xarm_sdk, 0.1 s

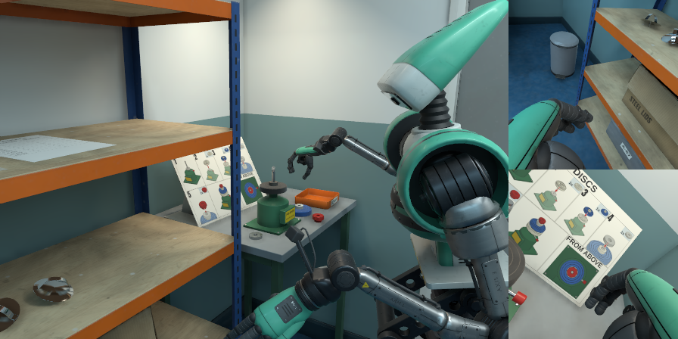R 435 -563 167, 24 -17 -95, 88 -38 29, 44, tips 15 17 124, 24 76 125, 7 76 125, -10 40 66, -21 39 60. L 415 304 76, 53 -48 -71, -54 -83 16, 96, tips 15 12 123, 21 -106 124, 4 -106 125, -13 -107 122, -28 -104 102. Base. Camera 246 1010 569, 22 -95 -24, -97 -23 0
right.set_servo_cartesian([435.5, -562.9, 166.7, 163.0, 3.1, 65.4])
right.set_gripper_position(388)
right.move_thumb(14.9, 17.5, 124.1)
right.move_index(23.6, 76.1, 125.2)
right.move_middle(6.7, 76.4, 125.3)
right.move_ring(-9.9, 40.3, 65.8)
right.move_little(-21.1, 39.5, 59.6)
left.set_servo_cartesian([415.0, 303.6, 75.8, 167.2, -43.6, -23.9])
left.set_gripper_position(850)
left.move_thumb(15.0, 12.0, 123.1)
left.move_index(21.1, -105.7, 124.2)
left.move_middle(4.0, -106.2, 125.3)
left.move_ring(-12.6, -106.9, 121.5)
left.move_little(-28.2, -104.4, 102.2)
base.move(0.0, 0.0, 0.0)

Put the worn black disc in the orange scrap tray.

right.set_servo_cartesian([442.8, -549.2, 221.7, 157.8, 4.5, 67.0])
right.set_gripper_position(389)
right.move_thumb(15.0, 17.1, 124.2)
right.move_middle(6.7, 76.5, 125.3)
right.move_little(-20.8, 39.5, 59.7)
left.set_servo_cartesian([415.1, 303.6, 75.9, 167.2, -43.6, -23.9])
base.move(0.0, -0.1, 0.0)
